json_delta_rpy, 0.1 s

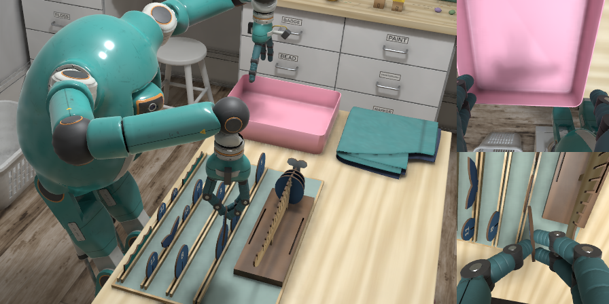R 506 -381 192, 0 2 -100, 95 30 0, 0, tips 0 -8 145, 12 7 146, -12 7 146. L 372 287 188, 0 0 -100, 0 -100 0, 126, tips 0 75 145, 12 -74 147, -12 -74 147. Base. Camera 830 -1384 1062, -25 78 -57, 94 33 4

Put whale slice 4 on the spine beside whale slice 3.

{"right": {"position": {"x": 6.5, "y": 19.0, "z": 6.8}, "rotation": {"roll": 0.0, "pitch": -0.2, "yaw": 6.0}}}
